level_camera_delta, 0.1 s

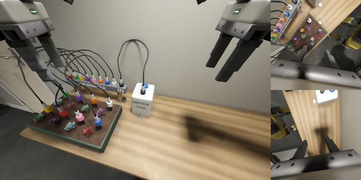R 199 107 208, -1 100 1, 25 0 97, 60. L -201 107 208, 1 100 0, 26 0 -97, 60. Base. Head 0 40. Camera 440, 0 64 77, 100 0 0

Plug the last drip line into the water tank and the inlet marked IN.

done
